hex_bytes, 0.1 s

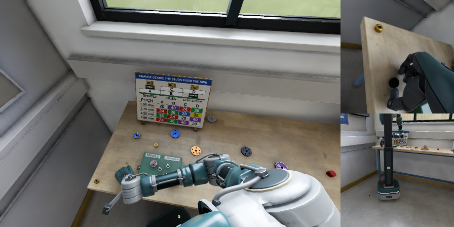R -218 740 159, 0 100 1, -70 0 71, 20, tips 17 22 107, 17 70 108, 6 43 74, -10 40 66, -22 39 59. Base. Head -25 51. Camera 1602, 0 78 63, 100 0 0

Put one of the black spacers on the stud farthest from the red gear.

8017F9837800800800CCA800800800800800800800800800800800800800800800800800800800800
